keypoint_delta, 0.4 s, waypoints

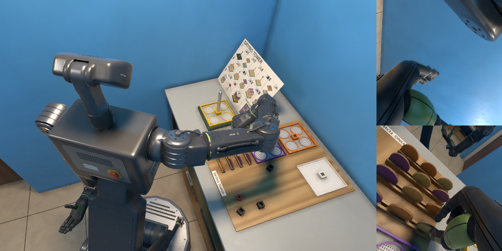R 239 988 758, -3 100 8, -95 -1 -30, 3, tips 15 34 125, 16 61 126, 7 43 74, -10 40 66, -22 39 59. L -579 1153 402, -33 -75 -57, 8 -62 78, 96, tips 15 12 123, 21 -106 124, 4 -106 125, -13 -107 122, -28 -104 102. Base. Camera 1854, -1 77 64, 100 1 0

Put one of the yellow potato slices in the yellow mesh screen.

R500515500496501499505501501t500505500i501493500m500500499r500500499l500500499 L500500500500500500500500500 B500500500
